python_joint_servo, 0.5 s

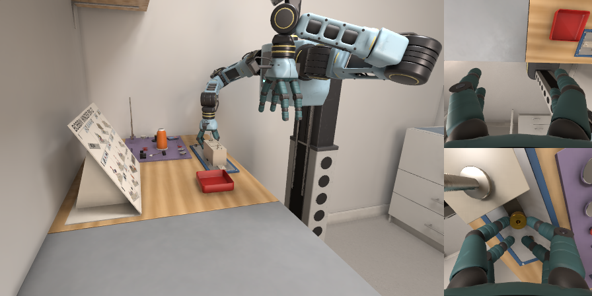R joints 51 67 -84 130 -122 77 -86, 317 -218 34, 0 0 -100, 88 -47 0, 23, tips 19 -19 131, 19 20 130, -19 14 130, -19 -13 130. L joints 97 103 -75 137 -75 106 -54, 285 360 292, 0 0 -100, 0 -100 0, 112, tips 19 66 131, 19 -66 131, -19 -66 131, -19 66 131. Torso joints 752. Base. Camera 658 1001 406, -30 -91 -29, -95 31 2
right.servo_j([0.883, 1.165, -1.469, 2.271, -2.129, 1.346, -1.496])
right.gripper.move(0.023)
right.move_thumb(0.019, -0.019, 0.131)
right.move_index(0.019, 0.020, 0.130)
right.move_middle(-0.019, 0.014, 0.130)
right.move_ring(-0.019, -0.013, 0.130)
left.servo_j([1.696, 1.801, -1.310, 2.398, -1.302, 1.848, -0.938])
left.gripper.move(0.112)
left.move_thumb(0.019, 0.066, 0.131)
left.move_index(0.019, -0.066, 0.131)
left.move_middle(-0.019, -0.066, 0.131)
left.move_ring(-0.019, 0.066, 0.131)
torso.move(0.752)
base.move(0.000, 0.000, 0.000)

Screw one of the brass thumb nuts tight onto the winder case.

right.servo_j([0.977, 1.132, -1.532, 2.209, -2.080, 1.329, -2.532])
right.gripper.move(0.028)
right.move_thumb(0.019, -0.022, 0.131)
right.move_index(0.019, 0.022, 0.130)
right.move_middle(-0.019, 0.023, 0.131)
right.move_ring(-0.019, -0.023, 0.131)
